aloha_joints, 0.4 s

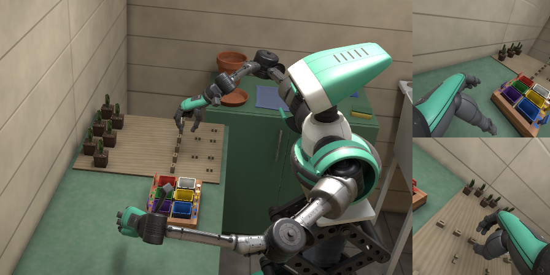R joints 116 75 -92 134 62 -82 72, 476 -241 994, 9 -1 -100, 97 -21 9, 26, tips 15 26 125, 24 67 125, 6 68 126, -10 40 66, -22 39 59. L joints 81 45 -50 55 115 -82 -11, 621 251 983, -34 -61 -72, -87 49 0, 96, tips 15 12 123, 21 -106 124, 4 -106 125, -13 -107 122, -28 -104 102. Torso joints 197. Base. Camera 632 1388 1964, -12 -84 -52, -99 9 7
[1.414, 0.790, -0.867, 0.954, 2.000, -1.424, -0.184, 1.00, 0.015, 0.012, 0.123, 0.021, -0.106, 0.124, 0.004, -0.106, 0.125, -0.013, -0.107, 0.122, -0.028, -0.104, 0.102, 2.017, 1.308, -1.604, 2.332, 1.080, -1.439, 1.255, 0.27, 0.015, 0.026, 0.125, 0.024, 0.067, 0.125, 0.006, 0.068, 0.126, -0.010, 0.040, 0.066, -0.022, 0.039, 0.059, 0.197, 0.000, 0.000, 0.000]

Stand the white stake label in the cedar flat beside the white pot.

[1.415, 0.789, -0.867, 0.953, 1.999, -1.424, -0.184, 1.00, 0.015, 0.012, 0.123, 0.021, -0.106, 0.124, 0.004, -0.106, 0.125, -0.013, -0.107, 0.122, -0.028, -0.104, 0.102, 1.963, 1.571, -1.572, 2.245, 1.121, -1.265, 0.942, 0.27, 0.015, 0.026, 0.125, 0.024, 0.067, 0.125, 0.006, 0.068, 0.126, -0.010, 0.041, 0.065, -0.021, 0.040, 0.059, 0.197, 0.000, 0.000, 0.000]
